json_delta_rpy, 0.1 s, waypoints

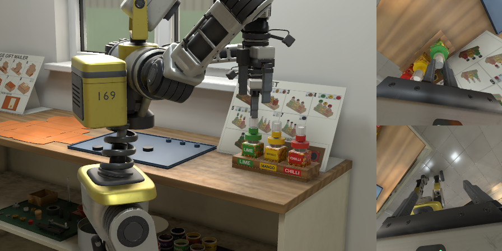R 279 -197 1180, 0 0 -100, 0 -100 0, 110. L 500 204 1034, 0 0 -100, 36 93 0, 19. Base. Camera -405 -1454 1427, 37 90 -23, 93 -37 1

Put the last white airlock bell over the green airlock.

{"right": {"position": {"x": -0.5, "y": -0.6, "z": 0.1}}, "left": {"position": {"x": 0.2, "y": -0.2, "z": -2.1}, "grip": 0.14}, "base": {"forward": -0.1, "left": 0.0, "turn_left": 0.0}}
